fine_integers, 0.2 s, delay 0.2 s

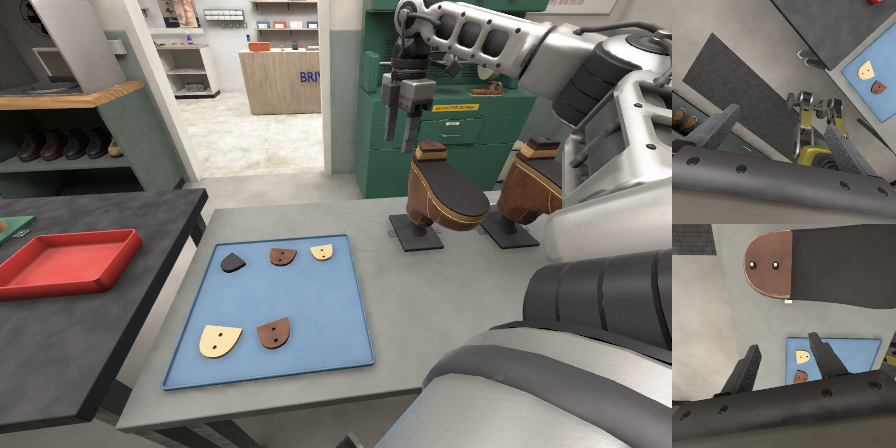R 440 -481 1047, 0 -1 -100, -96 30 0, 62. L 313 323 1199, 0 0 -100, 0 -100 0, 110. Base. Head -38 40. Camera 107 -52 1247, 61 -47 -64, -61 -79 0
43965,-48084,104701,18604,-25235,54,6228,31297,32326,119858,-31412,3,4,11000,0,0,0,-6577,6954

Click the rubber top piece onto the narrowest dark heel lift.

46897,-40000,101905,23225,-21113,-77,6228,31302,32337,119835,-31418,0,1,11000,-23,0,-1,-6573,6936
